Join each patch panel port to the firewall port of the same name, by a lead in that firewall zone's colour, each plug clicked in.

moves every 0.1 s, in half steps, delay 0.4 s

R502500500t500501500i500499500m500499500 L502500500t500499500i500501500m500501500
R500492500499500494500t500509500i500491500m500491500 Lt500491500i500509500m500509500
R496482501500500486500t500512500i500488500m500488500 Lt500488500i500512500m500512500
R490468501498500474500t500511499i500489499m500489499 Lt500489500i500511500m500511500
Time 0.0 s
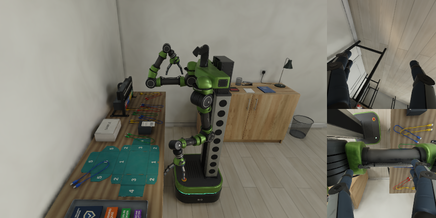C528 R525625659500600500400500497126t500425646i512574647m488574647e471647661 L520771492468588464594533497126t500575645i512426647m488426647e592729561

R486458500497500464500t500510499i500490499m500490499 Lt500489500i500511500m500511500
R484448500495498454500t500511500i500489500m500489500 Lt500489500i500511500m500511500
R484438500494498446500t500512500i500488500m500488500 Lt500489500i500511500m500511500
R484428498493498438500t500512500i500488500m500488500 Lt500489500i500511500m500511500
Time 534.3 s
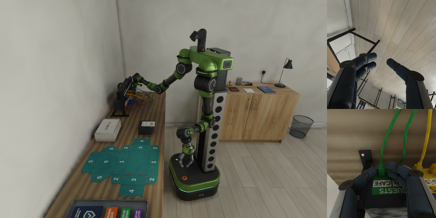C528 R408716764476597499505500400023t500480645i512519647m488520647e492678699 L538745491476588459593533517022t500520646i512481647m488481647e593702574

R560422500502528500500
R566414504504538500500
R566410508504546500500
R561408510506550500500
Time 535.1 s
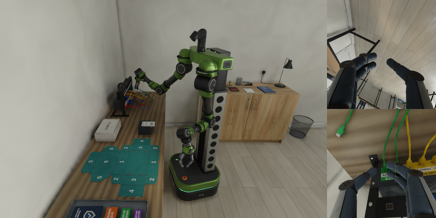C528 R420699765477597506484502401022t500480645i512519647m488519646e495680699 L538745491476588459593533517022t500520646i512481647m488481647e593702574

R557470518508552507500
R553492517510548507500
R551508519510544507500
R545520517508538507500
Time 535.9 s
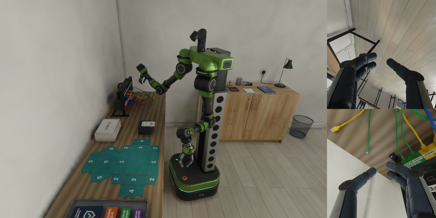C528 R437686771480594527434507425022t500480645i512519647m488519646e495680699 L538745491476588459593533517022t500520646i512481647m488481647e593702574

hold
hold
hold
B499496500
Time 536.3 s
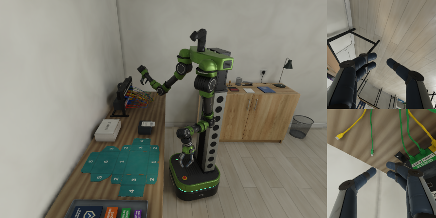C528 R441689773481593531426507433022t500480645i512519647m488519646e498682699 L538745491476588459593533517022t500520646i512481647m488481647e593702574

B495485500
B490469501
B486457501
B486453501
B487459501
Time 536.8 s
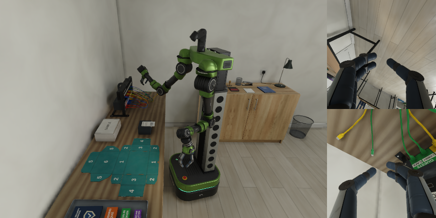C528 R441689773481593532426508433022t500480645i512519647m488519646e498682699 L538745492476588459593533517022t500520646i512481647m488481647e593702574

B491471501
B496487500
hold
hold
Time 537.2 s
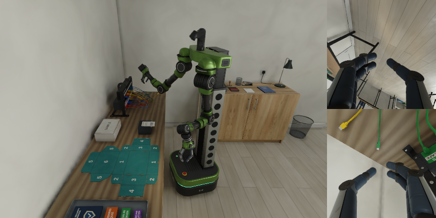C528 R442689789481593531426508433022t500480645i512519647m488519646e499682715 L540744508476588459593533517022t500520646i512481647m488481647e595702591

hold
hold
hold
hold
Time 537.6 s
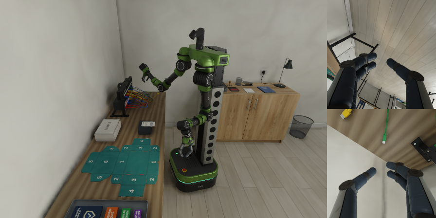C528 R442689797481593531426508433022t500480645i512519647m488519646e499682723 L540745516476588458593533517022t500520646i512481647m488481647e594703599

hold
hold
hold
hold
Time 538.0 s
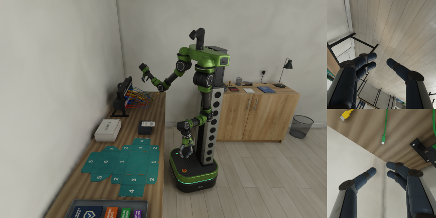C528 R442689797481593531426508433022t500480645i512519647m488519646e499682723 L540745516476588458593533517022t500520646i512481647m488481647e595702598

hold
hold
hold
R502518498494504500500
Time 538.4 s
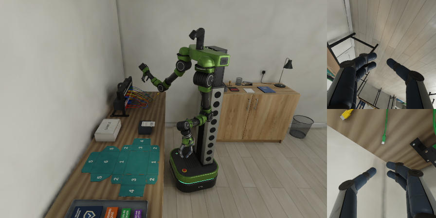C528 R442689796481593532426508433022t500480645i512519647m488519646e499682723 L540745516476588459593533517022t500520646i512481647m488481647e595702598

R502540498488508497500
R502568498480514495500
R500586500476518492500
R500596500475522490500
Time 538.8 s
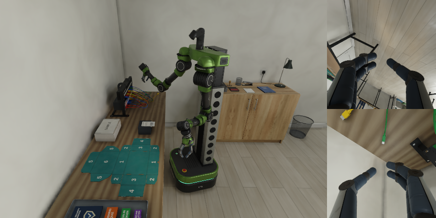C528 R442689797481593531426508433022t500480645i512519647m488519646e499682723 L540745516476588458593533517022t500520646i512481647m488481647e595702598

R500598500473524490500
R502594498475524490500
R502584498478522493500
R502566498482518493500
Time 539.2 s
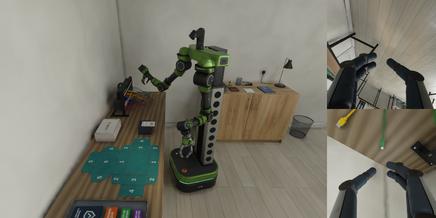C528 R442698796485596524422504437022t500480645i512519647m488519646e499681724 L540745516476588459593533517022t500520646i512481647m488481647e595702598

R502548498488514493500
R502526498492508495500
R502512498
hold
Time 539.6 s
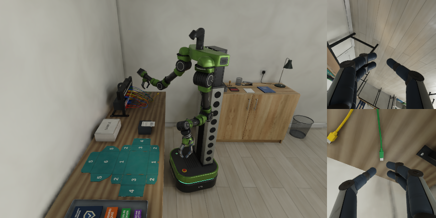C528 R442714796493599512415500447022t500480645i512519647m488519646e496678728 L540745516476588459593533517022t500520646i512481647m488481647e595702598

hold
hold
hold
hold
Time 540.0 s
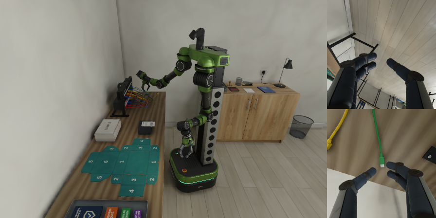C528 R442720796497600507412500452022t500480645i512519647m488519646e495675730 L540745516476588459593533517022t500520646i512481647m488481647e595702598

R504516494500500502500
R507534490498500504500
R507552488498500506500
R505556490498498506500
R505552492
R504542496
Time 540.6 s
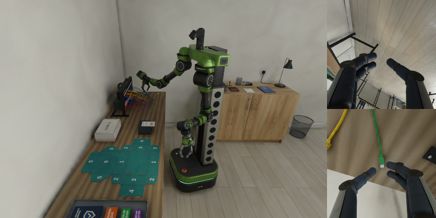C528 R442722796496600506412500452022t500480645i512519647m488519646e495675730 L540745516476588459593533517022t500520646i512481647m488481647e595702598

R502526498
hold
hold
R502498498
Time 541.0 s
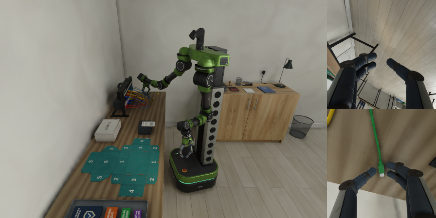C528 R442730794494600505412497452022t500480645i512519647m488519646e497678728 L540745516476588459593533517022t500520646i512481647m488481647e595702598

Rt500505500i500495500m500495500
hold
Rt500505500i500495500m500495500
Rt500505500i500495500m500495500
Rt500505500i500495500m500495500
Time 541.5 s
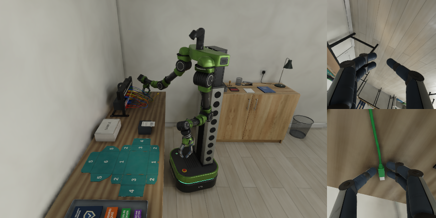C528 R442733794493600505413497452022t500480645i512519647m488519646e497678728 L540745516476588459593533517022t500520646i512481647m488481647e595702598

Rt500501500i500494500m500499500
Rt500501499i500499499m500499499
Rt500505498i500497498m500496498
Rt500508497i500496498m500493498
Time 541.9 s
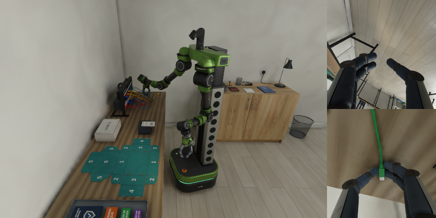C528 R443733794493600505413497452010t500486646i512513647m488514647e497678728 L540745516476588459593533517022t500520646i512481647m488481647e595702598

Rt500510497i500494498m500492498
Ri500493498
hold
Rm500492497
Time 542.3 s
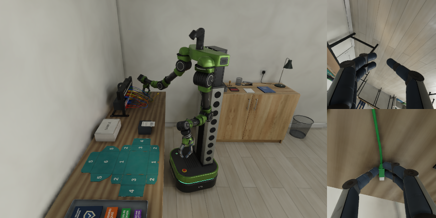C528 R442733794493600505413497452009t500486645i512511646m488513647e497678728 L540745516476588459593533517022t500520646i512481647m488481647e595702598

Rt500509496i500493497
hold
hold
R502482498
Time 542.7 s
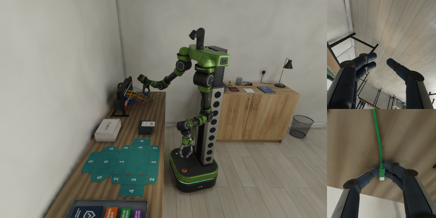C528 R443733794493600505413497452007t500487645i512511647m488513647e497678728 L540745516476588459593533517022t500520646i512481647m488481647e595702598

R502462500500496500500
R502434500498490502500
R502412500498480502500
R502392496496470504500
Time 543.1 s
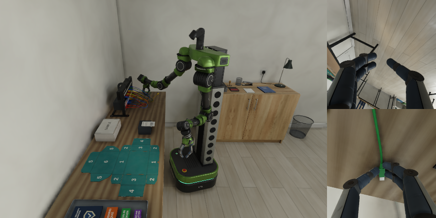C528 R443733794493600505413497452007t500488645i512511647m488513647e497678728 L540745516476588459593533517022t500520646i512481647m488481647e595702598

R502378494498462504500
R501372490500456504500
R499372484502454506500
R496376478504452504500
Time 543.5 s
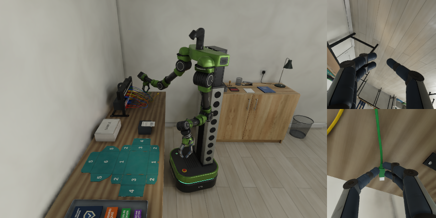C528 R442723794492600504416495446007t500488645i512511647m488513647e497678728 L540745516476588458593533517022t500520646i512481647m488481647e595702598

R492382469506452504500
R487394457508450503500
R482410441508450503500
R473432420508450501500
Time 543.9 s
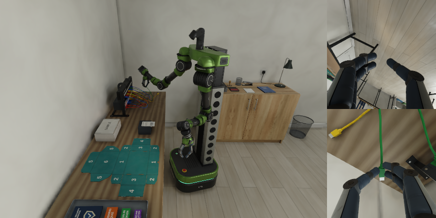C528 R442703793489599501431493428007t500488645i512511647m488513647e498678728 L540745516476588458593533517022t500520646i512481647m488481647e595702598

R469454402506452500500
R462474387504454498500
R460488379504456496500
R458492379502458496500
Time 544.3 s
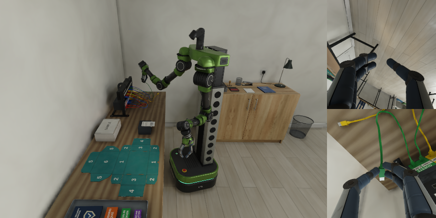C528 R439687786487599502453495412007t500488645i512511647m488513647e496678727 L540745516476588458593533517022t500520646i512481647m488481647e595702598

R458496385502460494500
R452504407500464494500
R446514432499468492500
R446522462498474494500
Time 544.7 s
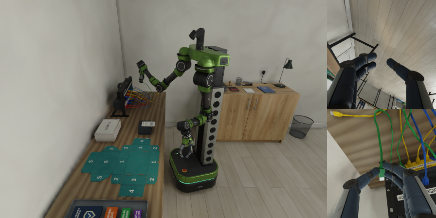C528 R433683769488599502477499403007t500488645i512511647m488513647e494681719 L540745516476588458593533517022t500520646i512481647m488481647e595702598

R451524481500478496500
R468518494
hold
hold
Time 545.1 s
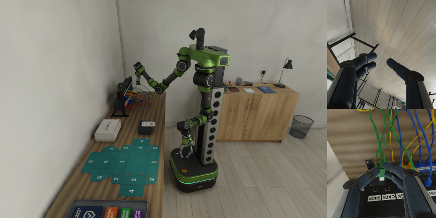C528 R425684754492600500497500400007t500488645i512511647m488513647e491682711 L540745516476588459593533517022t500520646i512481647m488481647e595702598

hold
hold
hold
hold
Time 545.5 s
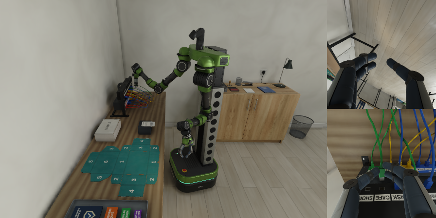C528 R420687753493600500504500400007t500488645i512511647m488513647e490681709 L540745516476588459593533517022t500520646i512481647m488481647e595702598

R492498499494498500500
R484498503488498499500
R474496504484496499500
R472496504482496501500
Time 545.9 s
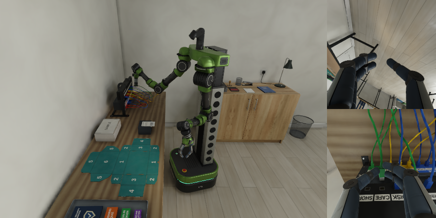C528 R420687753493600500504500400007t500488645i512511647m488513647e490681709 L540745516476588459593533517022t500520646i512481647m488481647e595702598

R474496504
R480496503
R484496501
R488496499
